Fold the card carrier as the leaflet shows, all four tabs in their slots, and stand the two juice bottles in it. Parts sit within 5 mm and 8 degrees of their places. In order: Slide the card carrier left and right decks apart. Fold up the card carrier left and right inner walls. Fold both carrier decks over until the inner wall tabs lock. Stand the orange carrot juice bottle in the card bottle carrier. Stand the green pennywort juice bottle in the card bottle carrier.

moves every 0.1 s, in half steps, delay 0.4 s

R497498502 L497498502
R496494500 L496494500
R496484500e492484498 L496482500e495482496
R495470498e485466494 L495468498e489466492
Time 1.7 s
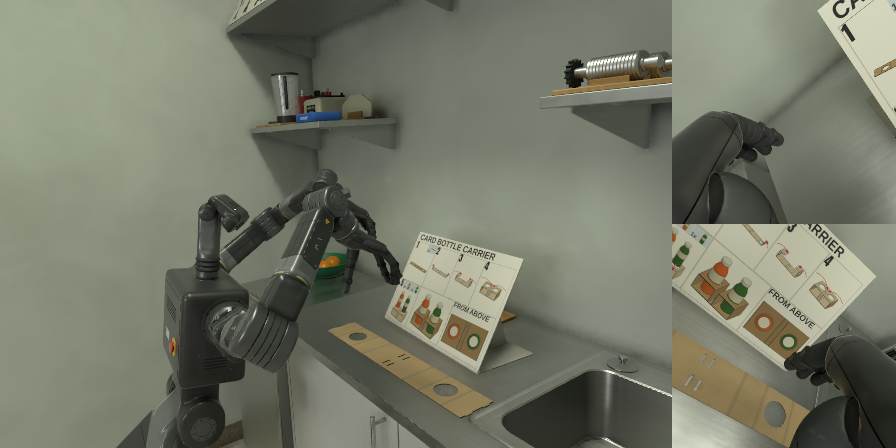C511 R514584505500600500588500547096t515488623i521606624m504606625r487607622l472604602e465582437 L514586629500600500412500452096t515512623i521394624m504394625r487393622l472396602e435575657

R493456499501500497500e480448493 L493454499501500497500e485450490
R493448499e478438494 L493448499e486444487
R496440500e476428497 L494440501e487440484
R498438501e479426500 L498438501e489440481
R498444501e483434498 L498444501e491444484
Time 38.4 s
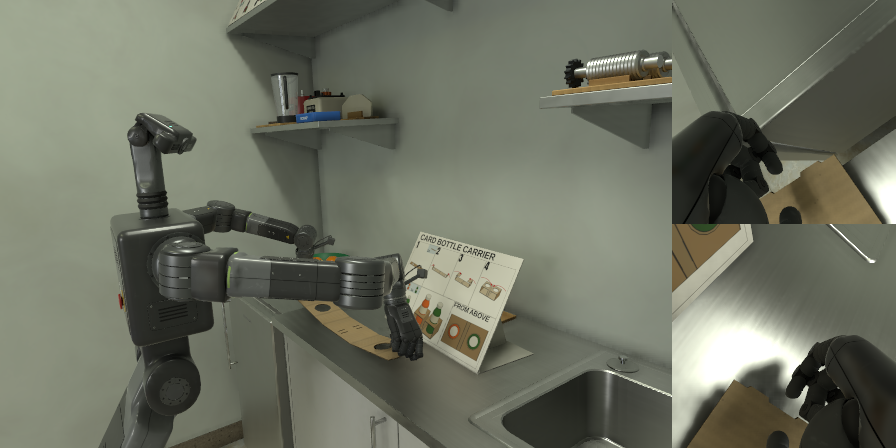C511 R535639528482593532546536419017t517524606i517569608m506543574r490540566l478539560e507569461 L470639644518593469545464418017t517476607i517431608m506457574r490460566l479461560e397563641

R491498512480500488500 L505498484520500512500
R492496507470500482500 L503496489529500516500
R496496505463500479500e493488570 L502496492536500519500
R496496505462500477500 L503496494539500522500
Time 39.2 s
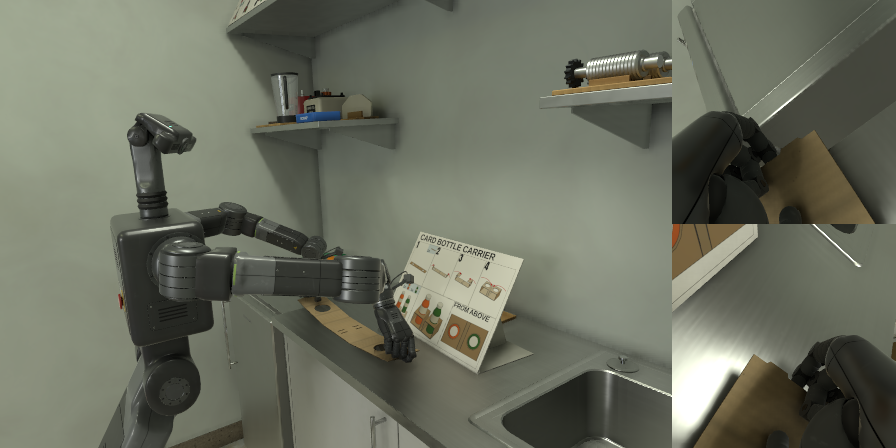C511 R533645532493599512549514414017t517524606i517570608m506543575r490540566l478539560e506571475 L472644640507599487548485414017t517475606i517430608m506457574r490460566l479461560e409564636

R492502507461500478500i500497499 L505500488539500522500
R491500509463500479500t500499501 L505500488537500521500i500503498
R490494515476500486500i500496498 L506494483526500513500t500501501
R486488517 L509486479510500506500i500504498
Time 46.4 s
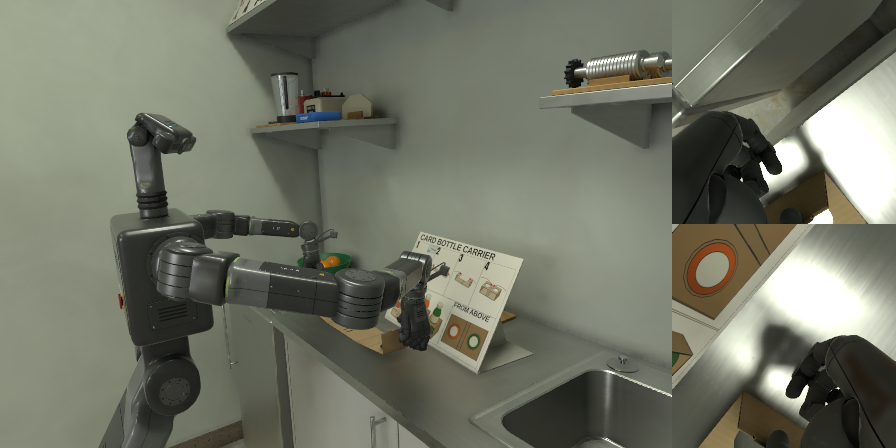C511 R540636541465570562535572440017t517525606i517569608m506544574r490540566l479539559e506576459 L482636642536569438534428440018t517476607i517431608m506457574r490460566l479461560e397569641

L499498498
Ri500502501
R499502498
R503496494i499503501 L497492504
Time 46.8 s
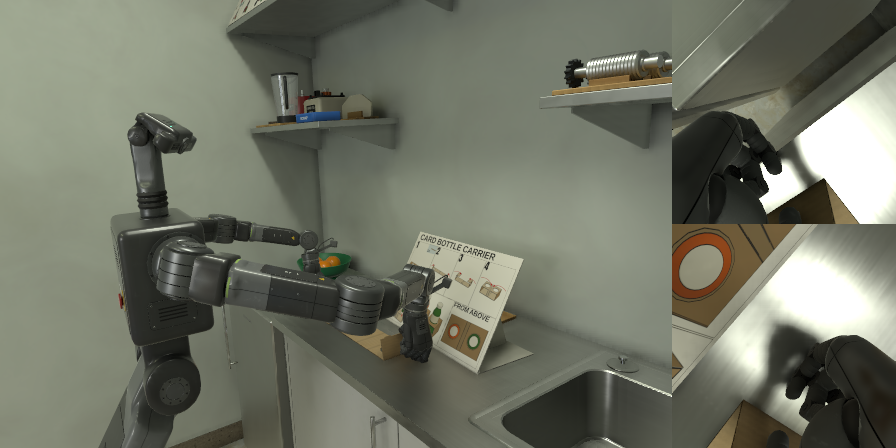C511 R540642541464569563535572441016t517524606i517568607m506544574r490540566l479539559e505579460 L482643642536569437534428440017t517476606i517431608m506457574r490460566l479461560e397573640

R509492488500498500500 L493488508500498500500
R512492484i499504501 L492488514
R509494483 L491494512
R503496489i500499500
hold
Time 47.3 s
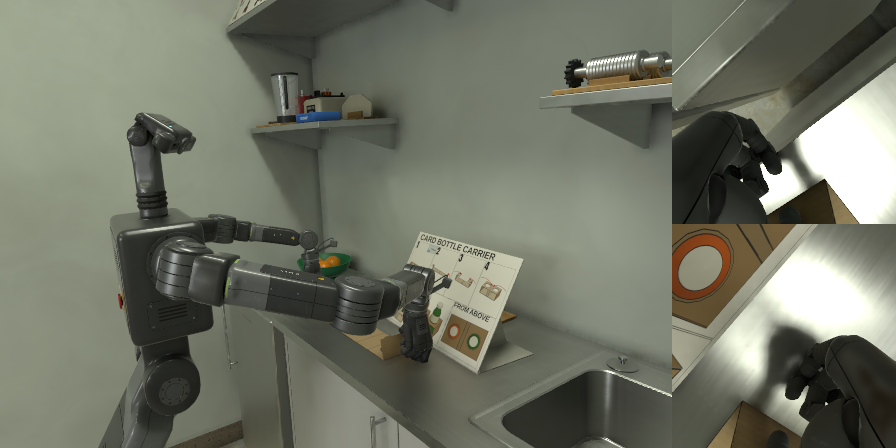C511 R540642540464569563535572440016t517524606i517568607m506544574r490540566l479539559e505579460 L482643642536569437534428440017t517475606i517431608m506457574r490460566l479461560e398573640

L497498499
hold
hold
R499498498
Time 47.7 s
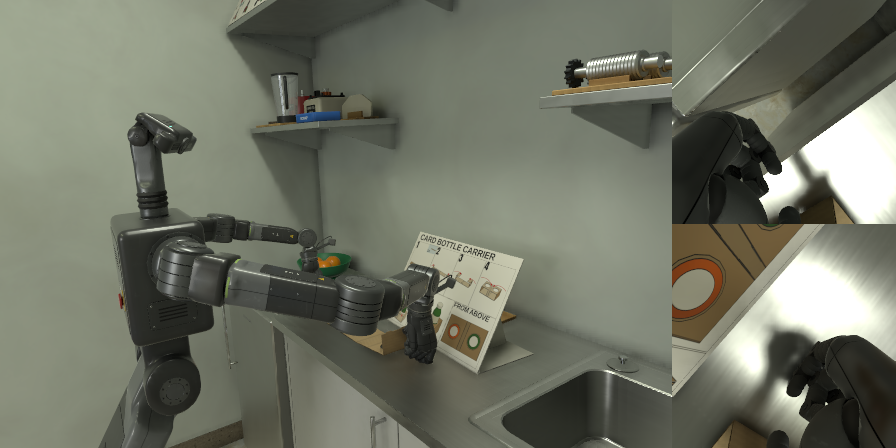C511 R543642538464569563536572441018t517525606i517571608m506544574r490540566l479539559e505578458 L481642644536569438535428440017t517475606i517431608m506457574r490460566l479461560e396572640

R498498501501500502500 L500496496
R491496512507500505500 L507494484494500497500
R483494528511500508500 L515494473489500492500
R477494538513500507500 L522496461487500493500
R475496541 L522496458493500495500
R476498536 L519496460t500500501
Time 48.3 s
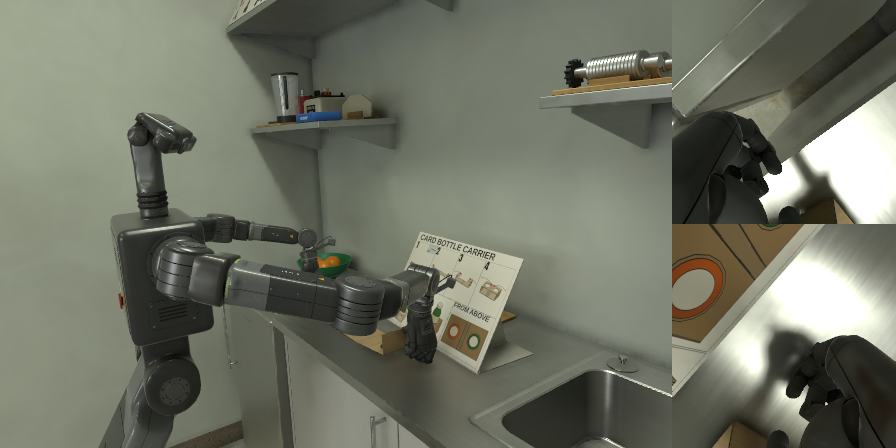C511 R543642538464569563535572441017t517524606i517570608m506544574r490540566l479539559e505578459 L481642644536569438535428440017t517475606i517431608m506457574r490460566l479461560e396572640

R480498530496500497500 L515498469503500501500
R485494522487500493500 L512494473513500507500t500501501
R486490519480500488500t500499501 L512490477520500512500
R490486515476500486500 L509484479524500514500
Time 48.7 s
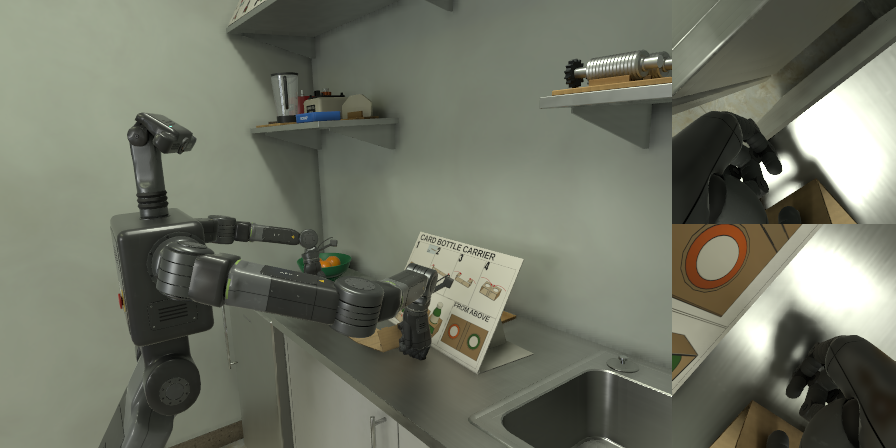C511 R539641544461563567532578446017t517525606i517570608m506544574r490540566l479539559e505580461 L484641638539564433532423445017t517475606i517431608m506457574r490460566l479461560e398574640

R490486510476500486500e504472537 L506486485524500514500
R491488509479500487500t500499500i500499499 L506486485523500512500
R491488512479500487500 L507488484523500512500t500501500
R488486516473500485500 L509484479527502515500
